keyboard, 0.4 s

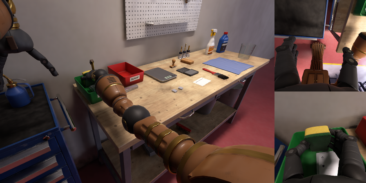R -310 386 829, -54 36 76, 82 0 58, 45, tips 0 -34 146, 23 29 147, 0 29 147, -23 29 147. L -354 196 414, 0 100 0, 81 0 59, 126, tips 0 76 145, 23 -74 147, 0 -74 147, -23 -74 147. Camera 465, 0 52 86, 100 0 0

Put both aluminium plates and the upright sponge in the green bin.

R> f10 x15
